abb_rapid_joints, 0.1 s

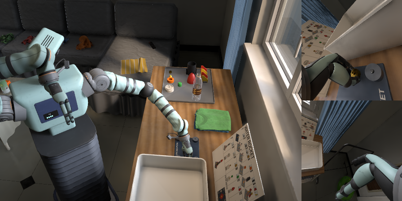R joints 148 49 -90 90 -103 105 -142, 406 -10 643, 0 0 -100, 100 0 0, 81, tips 13 -10 103, 18 89 104, 3 90 105. L joints 8 63 -20 69 89 -36 -9, 434 554 28, 0 0 -100, -100 2 0, 11, tips 13 -24 104, 13 -57 105, 6 -37 53. Torso joints 293. Base. Camera 1138 -107 1242, -66 40 -63, 53 85 -2
T_ROB_R: MoveAbsJ [148.4,48.6,-90.4,89.7,-103.0,104.9,-142.1], vmax, fine, tool0;
T_ROB_R: g_MoveTo 80.6;
T_ROB_R: Set_thumb [12.6,-10.4,103.3];
T_ROB_R: Set_index [17.8,89.0,104.3];
T_ROB_R: Set_middle [3.4,89.6,105.3];
T_ROB_L: MoveAbsJ [8.3,63.0,-20.0,69.0,89.2,-35.7,-8.6], vmax, fine, tool0;
T_ROB_L: g_MoveTo 11.2;
T_ROB_L: Set_thumb [13.1,-23.6,104.1];
T_ROB_L: Set_index [12.7,-57.5,105.1];
T_ROB_L: Set_middle [5.6,-37.3,53.1];
Set_torso [293.4];
Set_base [0.0,0.0,0.0];

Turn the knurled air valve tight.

T_ROB_R: MoveAbsJ [148.4,48.6,-90.4,89.8,-103.0,104.9,-142.0], vmax, fine, tool0;
T_ROB_L: MoveAbsJ [7.5,63.9,-21.3,72.0,77.9,-33.9,7.9], vmax, fine, tool0;
T_ROB_L: g_MoveTo 10.7;
T_ROB_L: Set_thumb [13.1,-22.6,104.1];
T_ROB_L: Set_index [12.7,-58.5,105.1];
T_ROB_L: Set_middle [5.7,-37.4,53.1];
